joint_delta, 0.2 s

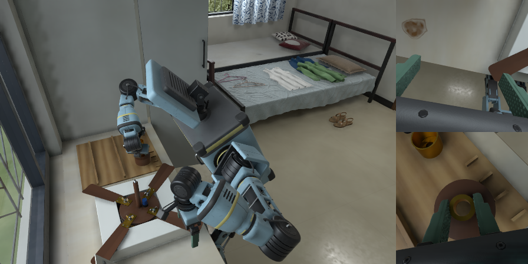R joints 136 41 -129 127 96 -97 16, 330 -309 87, -27 -56 -78, -90 43 0, 32. L joints 147 83 -86 124 -67 115 -134, 334 399 307, 0 0 -100, 0 -100 0, 110. Torso joints 398. Base. Camera 530 932 1089, -33 -75 -58, -92 40 0

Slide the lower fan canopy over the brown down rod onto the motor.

R554433546530533474450489 L504497511496507509503500 T494 B500500500
